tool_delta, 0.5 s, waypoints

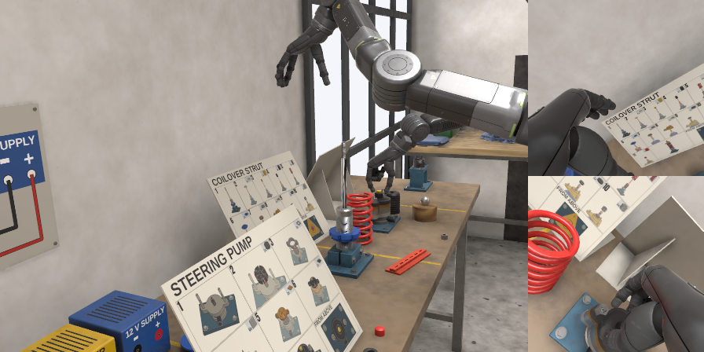R 353 428 1562, 0 100 0, -95 0 33, 16, tips 15 25 125, 15 68 126, 6 44 74, -10 40 66, -21 39 59. L 103 65 1317, 0 100 0, 88 0 -47, 96, tips 15 12 123, 21 -106 124, 4 -106 125, -13 -107 122, -28 -104 102. Base. Camera 567, -1 23 97, 100 5 0

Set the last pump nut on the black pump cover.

R518422529500500434501t500500500i500500500m500500500r500500500l500500499 L500500500 B500500500
